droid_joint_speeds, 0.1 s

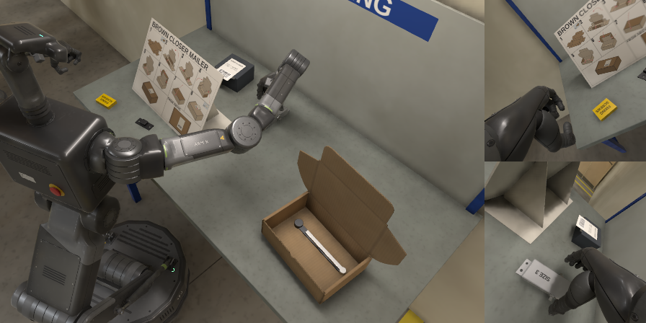R joints 78 46 -50 46 89 -93 -69, 569 -427 97, -6 -13 -99, 40 91 -14, 90, tips 15 -6 125, 21 100 126, 4 99 125, -13 100 122, -27 96 106. L joints 88 90 -73 138 75 -58 34, 375 278 163, 13 -5 -99, -93 34 -14, 14, tips 17 -27 106, 17 -68 108, 6 -44 74, -10 -40 66, -21 -39 59. Torso joints 277. Base. Camera -417 -738 1107, 55 24 -80, 40 -92 0

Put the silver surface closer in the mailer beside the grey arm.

[-0.42, 0.12, 0.08, 0.31, 0.05, 0.26, 0.04, 0.06, 0.000, 0.000, 0.000, 0.000, 0.000, 0.000, 0.000, 0.000, 0.000, 0.000, 0.000, 0.000, 0.000, 0.000, 0.000, 0.00, -0.01, 0.00, 0.00, 0.00, -0.01, 0.01, 0.85, 0.000, 0.000, 0.000, 0.000, 0.000, 0.000, 0.000, 0.000, 0.000, 0.000, 0.000, 0.000, 0.000, 0.000, 0.000, 0.000, 0.000, 0.000, 0.00]
